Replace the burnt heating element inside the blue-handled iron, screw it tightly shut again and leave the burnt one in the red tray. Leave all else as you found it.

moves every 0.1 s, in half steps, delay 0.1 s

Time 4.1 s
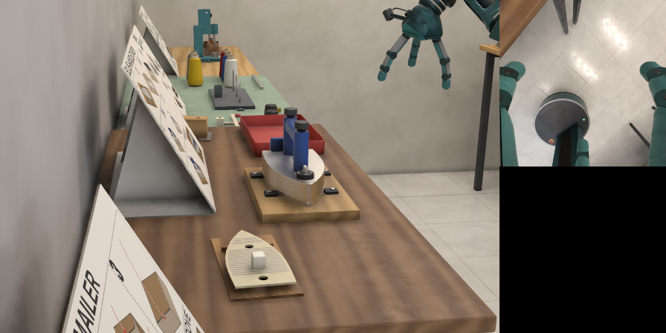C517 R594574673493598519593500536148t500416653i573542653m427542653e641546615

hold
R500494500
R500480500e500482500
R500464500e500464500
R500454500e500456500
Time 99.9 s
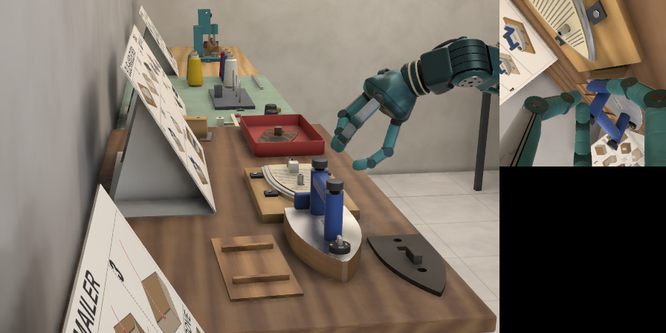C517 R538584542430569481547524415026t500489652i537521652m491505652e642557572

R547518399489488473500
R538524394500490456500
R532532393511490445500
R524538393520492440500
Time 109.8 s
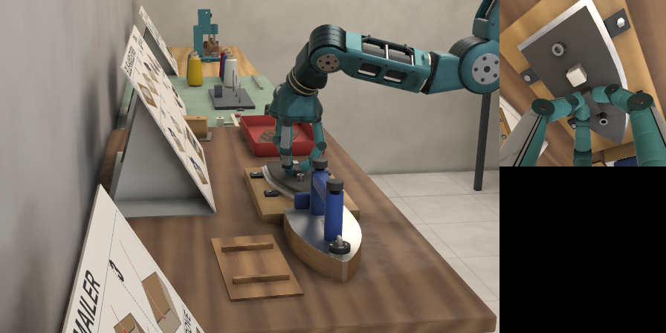C517 R517601573495600503560505421005t500494653i519511651m495503653e596552562

Ri509505497
Ri514508500
R500500500i513507502
Ri508505503
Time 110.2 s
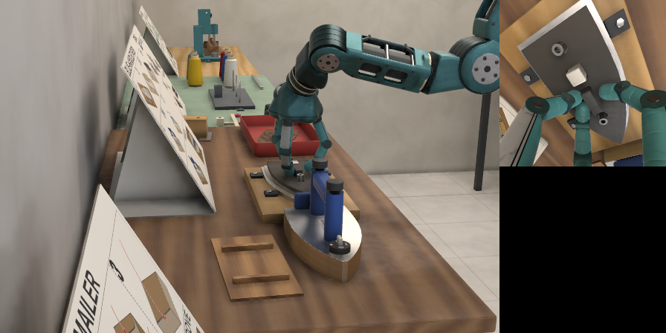C517 R517601573495600503560505421020t500490653i530517648m491505653e596552562

hold
Ri500500501
Ri499500501
hold
Ri498499502
hold
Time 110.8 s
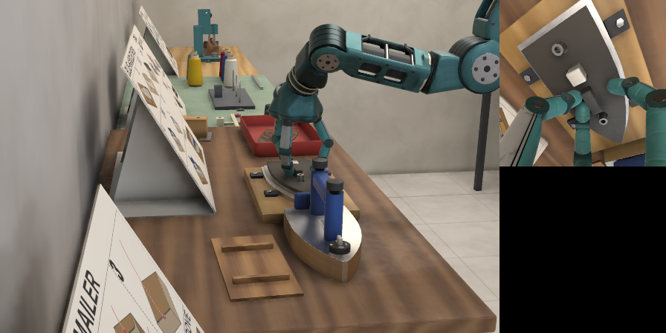C517 R517601573495600503560505421026t500490653i538522652m491505653e596552562

Ri497498502
hold
R498500500i498499500
R498494498i498499498m500500499
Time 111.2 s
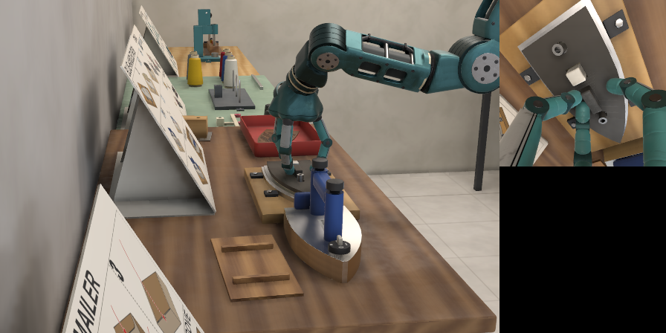C517 R517601573495600503560505421025t500490653i536521654m491505653e596552562

R498484498i499500497
R502472496499506506500i501501499
R509462489497516512500
R520462480496530520500i502501501
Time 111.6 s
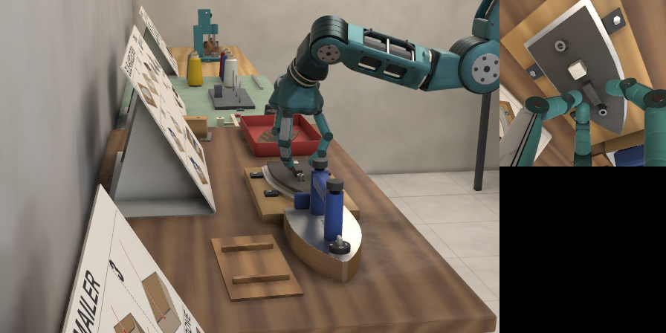C517 R517596572492600502557506418024t500490653i535520652m491505652e596552562

R529466471493546531500
R539472462486558540500
R542478458478566544500
R544484454470568545500
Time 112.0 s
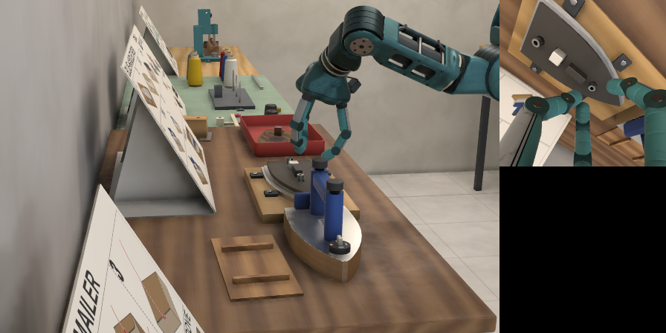C517 R523589565467594502521509403025t500490653i537521652m491505652e606555560

R542486454464566544500
R540488452455562538500
R538490450447560535500
R536490450441558532500
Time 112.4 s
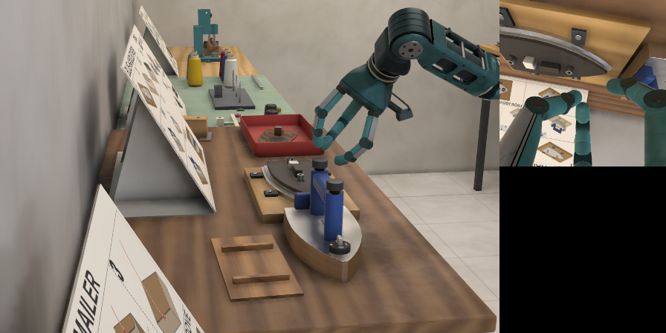C517 R531585555438579499474479406025t500490653i537521652m491505652e619558561

R531492449436554526500
R529494447431550518500
R525494445427548513500
R521494444424548507500
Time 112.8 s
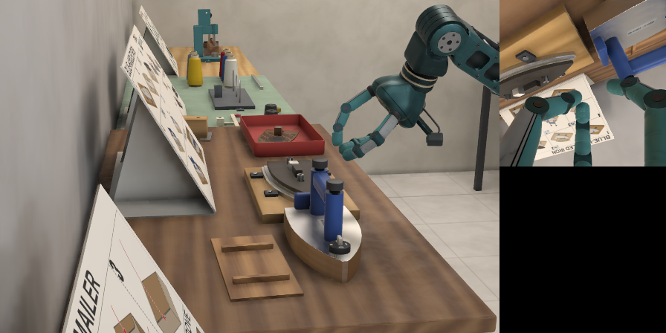C517 R538583543423564494450434445025t500490653i537521652m491505652e628558564

R517496444424548499500
R513498443425548493500
R509500441427548489500
R504502439426550487500
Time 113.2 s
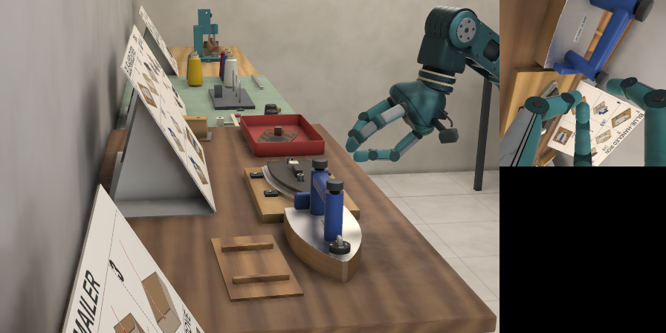C517 R541582531420559490440420509025t500490653i537521652m491505652e631558566

R500504440428552483500
R501506444436550482500
R499508450444546483500
R498508460457536486500
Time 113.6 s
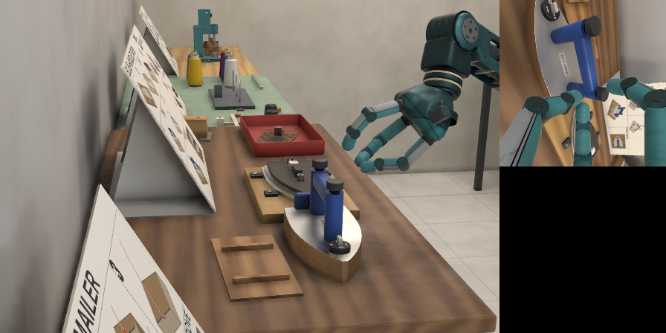C517 R542583519424564491447446566025t500490653i537521652m491505652e631558566

R498504474471524491500
R499502486484514496500
R499502494
hold
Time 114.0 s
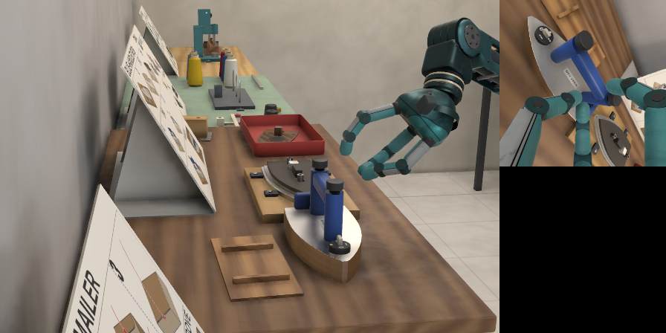C517 R542584514426567492457463582025t500490653i537521652m491505652e631558566

hold
hold
hold
R498500500
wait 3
Ri507504500
hold
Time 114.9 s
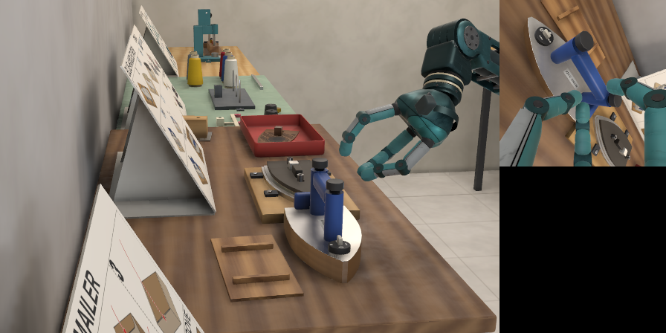C517 R542584514426567491457463582025t500490653i537521652m491505652e631558566

hold
hold
hold
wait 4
R484516496
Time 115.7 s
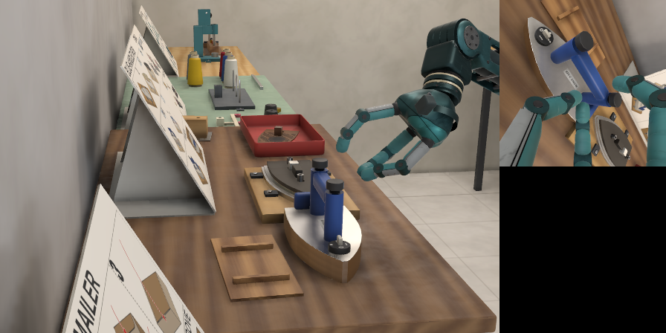C517 R542584514426567491457463582030t500490653i543525652m491505652e631558566

R467534491
R459540492
R459538496
R464534497
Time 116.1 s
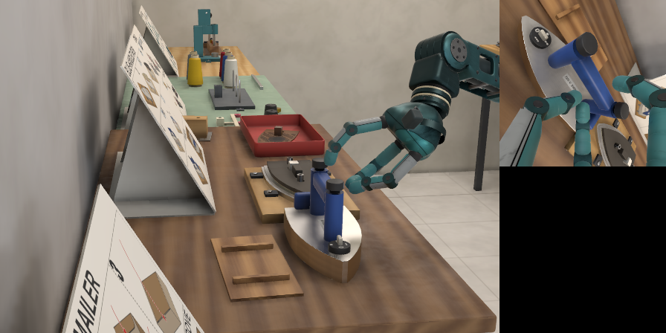C517 R536590513426567491457463582030t500490653i543525652m491505652e627558564

R470528497
R472524497
R474520496
R476512496
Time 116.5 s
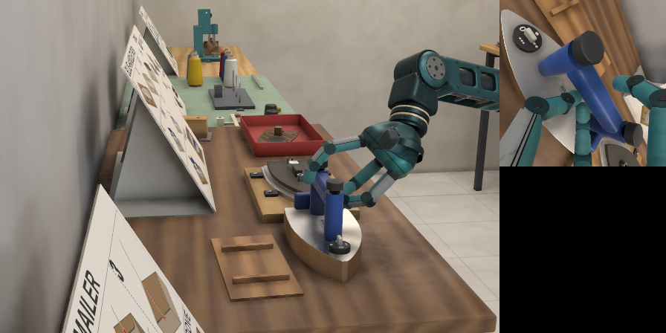C517 R528597512426567491457463582031t500490653i543525652m491505652e622558561

R480506498
R484500500
R490496499
R496496498
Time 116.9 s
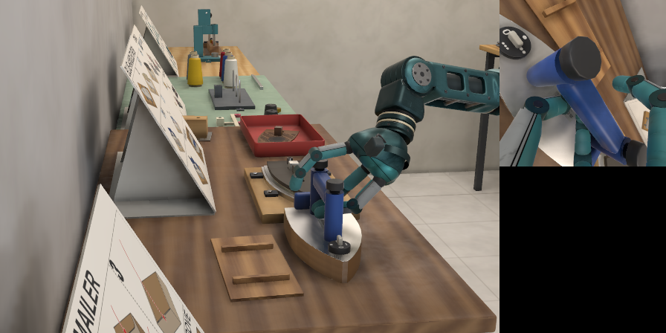C517 R524598512426567491457463582031t500490653i543525652m491505652e618558559

hold
hold
Ri490494500
Ri489494503
Rt500500499i487492501
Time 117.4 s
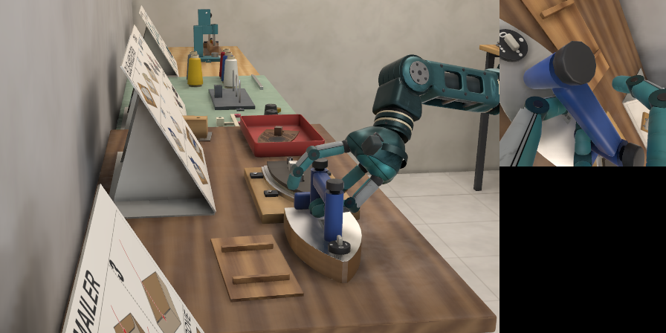C517 R523598511426567491457463582029t500490653i541524652m491505652e618558559

Ri486492500
Ri484491498
Ri484491497
Rt500500501i485491496
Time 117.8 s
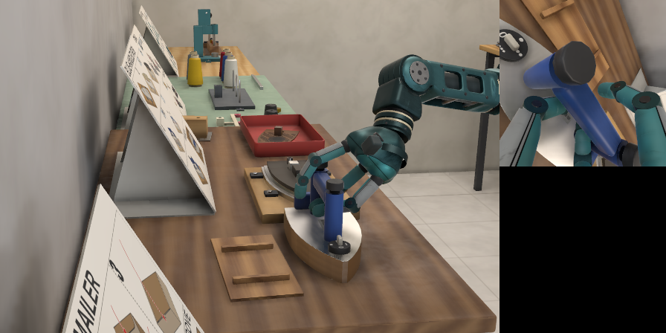C517 R523598511426567491457463582016t500490652i524514653m491505652e618558559

Ri485491495
Rt500501502i485491494
hold
Ri489494495
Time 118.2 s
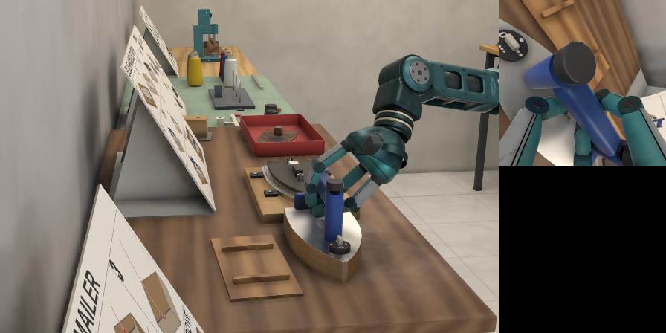C517 R523598511426567491457463582002t500489653i506504648m491505652e618558559

Rt500502498i486492492
Rt500503496i485491491
Rt500504494i485491490
R500502500500502500500t500507499i509505505m505497500
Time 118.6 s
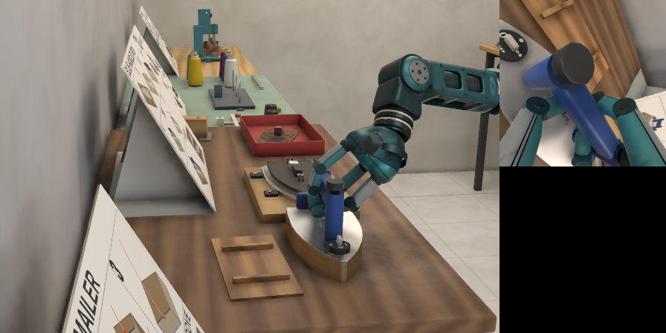C517 R523598511426567491457463582000t500489653i502501647m490506653e618558559

R500500500t500504501m505497500
Rt500505500m506497499
R500496500500500500500t500507496i497498499m509495495
R500494500t500516491i481489489m520489486
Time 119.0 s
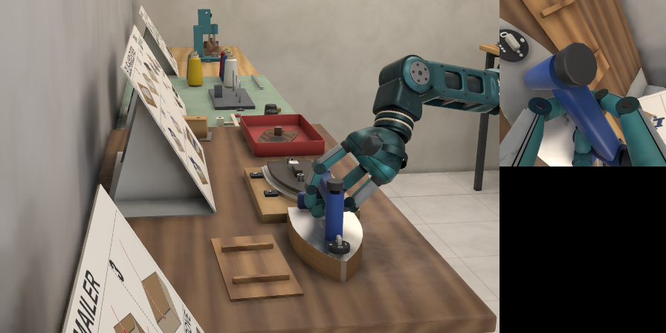C517 R523598511426567492457463582002t500491653i509505652m492504653e618558559

R500490500t500524484i472484478m529483475
R500484500t500526482i470483474m531482471
R500478500t500524483i473484476m530483473
R500472500t500525482i471483474m531482471
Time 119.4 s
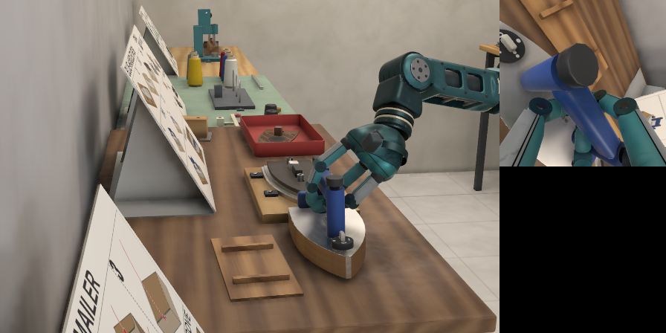C517 R523596511426567492457463582000t500494652i506503650m495503652e618558559

R500470500t500528479i468482470m534480467
R500472500t500531476i465480465m537479461
R500478500t500532475i464479463m538478459
R500484500
